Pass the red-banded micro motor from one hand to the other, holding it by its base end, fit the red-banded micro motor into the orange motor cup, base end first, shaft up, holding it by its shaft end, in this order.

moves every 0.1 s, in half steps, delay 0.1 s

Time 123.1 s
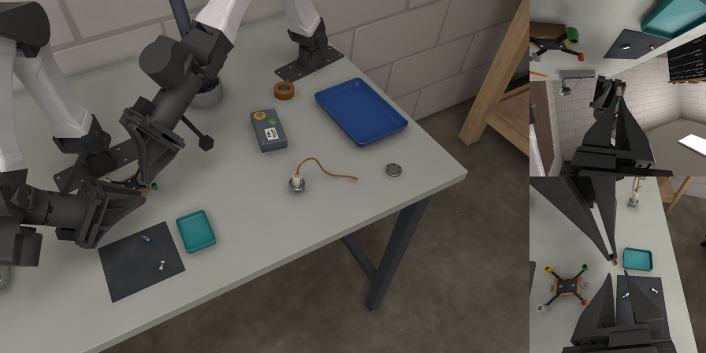C551 R434652360568567529559473424022 L431638368440537429568478430007

R425502442505536508500 L410516508537494502500
R437502454505532508500 L407530513539494501500
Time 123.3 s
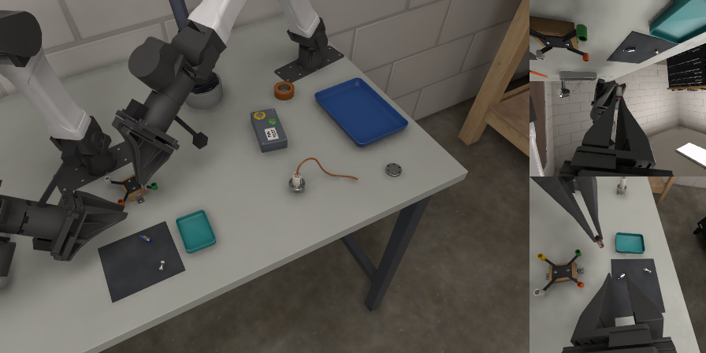C551 R427653354570569521551474418022 L427638368441542431570484430007

R450506462503524507500 L421546514539496501500
R466506472501516506500 L449558511535494501500
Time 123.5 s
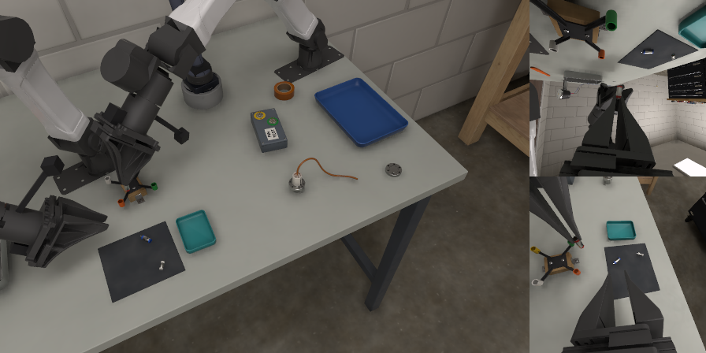C551 R421653349570570514542475413022 L418640369441550436571494430007

L477558500526494500500
L494548494517496499500
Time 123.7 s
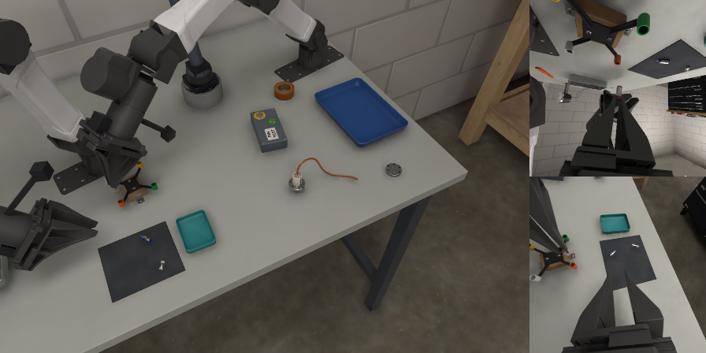C551 R417654347570571510538476410022 L413644369442556441572502431007

L497530498510498499500
hold
